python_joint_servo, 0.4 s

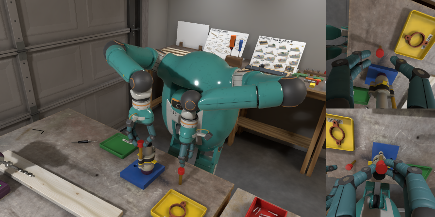R joints 119 30 -90 73 114 -84 144, 492 29 186, -1 0 -100, 18 -98 0, 15, tips 0 -17 144, 12 16 146, -12 15 146. L joints 109 67 -91 116 -76 77 81, 410 171 130, 0 0 -100, 98 21 0, 41, tips 0 30 145, 12 -29 147, -12 -29 147. Torso joints 473. Base. Camera 1101 511 721, -75 -48 -45, -56 83 4
right.servo_j([2.077, 0.521, -1.564, 1.272, 1.982, -1.474, 2.521])
right.gripper.move(0.015)
right.move_thumb(0.000, -0.017, 0.144)
right.move_index(0.012, 0.016, 0.146)
right.move_middle(-0.012, 0.015, 0.146)
left.servo_j([1.902, 1.178, -1.591, 2.026, -1.335, 1.337, 1.409])
left.gripper.move(0.041)
left.move_thumb(0.000, 0.030, 0.145)
left.move_index(0.012, -0.029, 0.147)
left.move_middle(-0.012, -0.029, 0.147)
torso.move(0.473)
base.move(0.000, 0.000, 0.000)

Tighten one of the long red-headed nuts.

right.servo_j([2.096, 0.519, -1.594, 1.266, 2.009, -1.459, 2.858])
right.gripper.move(0.013)
right.move_thumb(0.000, -0.018, 0.145)
right.move_index(0.012, 0.017, 0.146)
right.move_middle(-0.012, 0.016, 0.146)
left.servo_j([1.904, 1.180, -1.590, 2.028, -1.334, 1.338, 1.410])
left.gripper.move(0.042)
left.move_thumb(0.000, 0.030, 0.146)
